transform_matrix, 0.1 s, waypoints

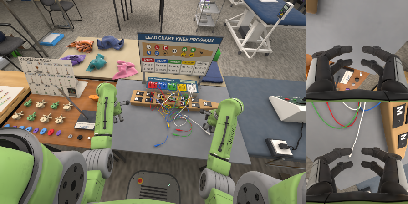R 462 -288 859, 18 0 -98, 94 -30 18, 19, tips 18 -18 131, 18 17 131, -18 18 131, -18 -18 131. L 450 266 846, 0 -1 -100, -92 -39 1, 20, tips 19 18 131, 18 -18 130, -18 -18 131, -18 17 131. Base. Camera 104 8 1542, 57 6 -82, 11 -99 0
right matrix: 0.292 0.938 0.185 0.462 0.955 -0.297 -0.003 -0.288 0.052 0.177 -0.983 0.859; gripper: 0.019; thumb: 0.018 -0.018 0.131; index: 0.018 0.017 0.131; middle: -0.018 0.018 0.131; ring: -0.018 -0.018 0.131
left matrix: 0.394 -0.919 -0.004 0.450 -0.919 -0.394 -0.011 0.266 0.009 0.008 -1.000 0.846; gripper: 0.020; thumb: 0.019 0.018 0.131; index: 0.018 -0.018 0.130; middle: -0.018 -0.018 0.131; ring: -0.018 0.017 0.131
base: 0.000 0.000 0.000

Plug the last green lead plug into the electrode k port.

right matrix: -0.138 0.978 0.153 0.455 0.990 0.139 0.006 -0.268 -0.016 0.153 -0.988 0.855; middle: -0.018 0.018 0.130; ring: -0.018 -0.018 0.130
left matrix: 0.403 -0.915 -0.004 0.482 -0.915 -0.403 0.003 0.341 -0.005 0.002 -1.000 0.846; gripper: 0.019
base: 0.001 0.001 0.000
